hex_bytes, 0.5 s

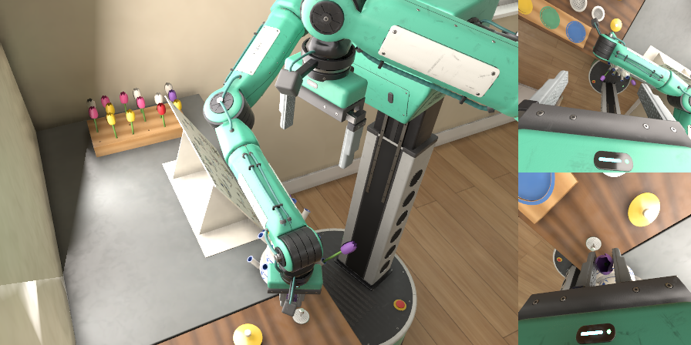R 90 922 559, 0 100 7, -100 0 1, 24. L 94 443 544, -1 100 0, -68 -1 73, 110. Base. Camera 1862, 1 69 73, 100 -2 0

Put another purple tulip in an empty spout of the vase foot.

7187FA9407F482D7F0CAD800800800800800800000800800800
